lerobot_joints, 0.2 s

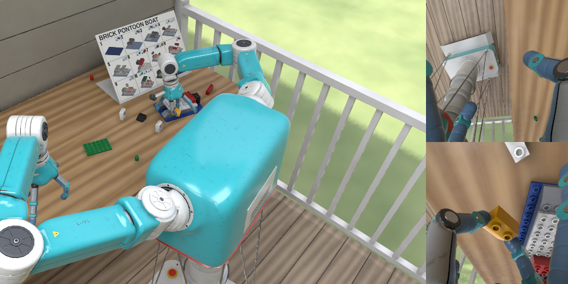R joints 57 74 -59 109 -92 93 -63, 394 -366 86, -17 -7 -98, 35 -94 0, 25, tips 0 -18 122, 80 0 120, 0 20 122, -77 0 121. L joints 114 95 -89 128 -62 91 83, 331 331 301, 1 0 -100, 87 49 0, 73, tips 0 43 123, 94 0 111, 0 -43 123, -93 0 111. Torso joints 392. Base. Camera -287 727 1134, 30 -66 -68, -86 -50 10
{"right_j1.pos": 56.7, "right_j2.pos": 73.6, "right_j3.pos": -59.2, "right_j4.pos": 109.5, "right_j5.pos": -91.7, "right_j6.pos": 92.9, "right_j7.pos": -63.3, "right_grip.pos": 20, "right_thumb_x.pos": 0.0, "right_thumb_y.pos": -18.1, "right_thumb_z.pos": 121.7, "right_index_x.pos": 80.1, "right_index_y.pos": 0.0, "right_index_z.pos": 120.1, "right_middle_x.pos": 0.0, "right_middle_y.pos": 20.2, "right_middle_z.pos": 121.9, "right_ring_x.pos": -77.4, "right_ring_y.pos": 0.0, "right_ring_z.pos": 120.9, "left_j1.pos": 114.0, "left_j2.pos": 95.3, "left_j3.pos": -88.7, "left_j4.pos": 127.6, "left_j5.pos": -62.3, "left_j6.pos": 90.7, "left_j7.pos": 83.4, "left_grip.pos": 58, "left_thumb_x.pos": 0.0, "left_thumb_y.pos": 43.4, "left_thumb_z.pos": 123.2, "left_index_x.pos": 93.8, "left_index_y.pos": 0.0, "left_index_z.pos": 110.7, "left_middle_x.pos": 0.0, "left_middle_y.pos": -43.0, "left_middle_z.pos": 123.3, "left_ring_x.pos": -93.1, "left_ring_y.pos": 0.0, "left_ring_z.pos": 111.3, "t1.pos": 391.6, "forward.pos": 0.0, "left.pos": 0.0, "turn_left.pos": 0.0}

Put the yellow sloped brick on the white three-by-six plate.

{"right_j1.pos": 57.8, "right_j2.pos": 73.2, "right_j3.pos": -59.9, "right_j4.pos": 102.6, "right_j5.pos": -93.9, "right_j6.pos": 93.4, "right_j7.pos": -82.5, "right_grip.pos": 8, "right_thumb_x.pos": 0.0, "right_thumb_y.pos": 6.2, "right_thumb_z.pos": 105.7, "right_index_x.pos": 78.7, "right_index_y.pos": 0.0, "right_index_z.pos": 120.7, "right_middle_x.pos": 0.0, "right_middle_y.pos": -15.4, "right_middle_z.pos": 96.4, "right_ring_x.pos": -75.8, "right_ring_y.pos": 0.0, "right_ring_z.pos": 121.7, "left_j1.pos": 114.0, "left_j2.pos": 95.3, "left_j3.pos": -88.7, "left_j4.pos": 127.6, "left_j5.pos": -62.3, "left_j6.pos": 90.7, "left_j7.pos": 83.3, "left_grip.pos": 58, "left_thumb_x.pos": 0.0, "left_thumb_y.pos": 42.8, "left_thumb_z.pos": 122.8, "left_index_x.pos": 96.8, "left_index_y.pos": 0.0, "left_index_z.pos": 107.8, "left_middle_x.pos": 0.0, "left_middle_y.pos": -42.6, "left_middle_z.pos": 122.6, "left_ring_x.pos": -96.4, "left_ring_y.pos": 0.0, "left_ring_z.pos": 108.1, "t1.pos": 391.6, "forward.pos": -0.2, "left.pos": 0.0, "turn_left.pos": 0.0}
